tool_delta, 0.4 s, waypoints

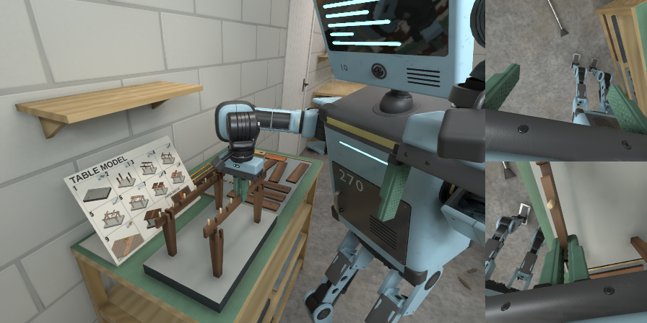R 0 398 609, 0 100 1, -88 0 48, 7. L 201 181 195, 0 100 0, -40 0 92, 110. Base. Camera 621, 1 43 90, 100 -1 0

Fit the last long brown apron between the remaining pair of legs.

R500500503500500498493 L500500500 B500500500
